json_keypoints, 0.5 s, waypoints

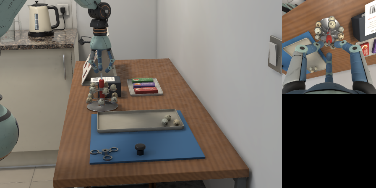R 507 84 176, 0 1 -100, 99 14 0, 34, tips 0 -25 147, 21 12 146, -22 13 147. Base. Camera -391 -1524 637, 54 79 -30, 82 -57 -1
{"arm": {"points": [506.6, 82.3, 295.7, 480.1, 79.8, 175.6, 533.3, 87.5, 175.7], "thumb": [0.0, -25.0, 147.0], "index": [21.3, 12.0, 146.4], "middle": [-21.6, 13.0, 146.8]}, "base": [0.0, 0.0, 0.000]}

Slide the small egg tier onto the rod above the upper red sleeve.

{"arm": {"points": [475.3, 20.8, 344.2, 446.1, 23.4, 224.6, 501.7, 21.6, 223.9], "thumb": [0.0, -25.8, 147.0], "index": [22.2, 12.8, 147.2], "middle": [-22.5, 13.0, 146.8]}}
